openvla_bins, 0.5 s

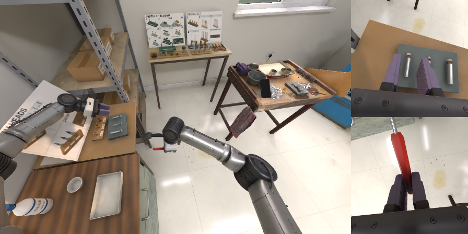R -40 159 599, -19 65 74, -13 -76 64, 13. L -400 -40 685, 76 16 63, 30 77 -56, 30. Base. Camera 1433, 0 -59 -81

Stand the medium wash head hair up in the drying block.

128 128 128 128 128 128 1 133 151 158 128 128 128 80 128 128 128
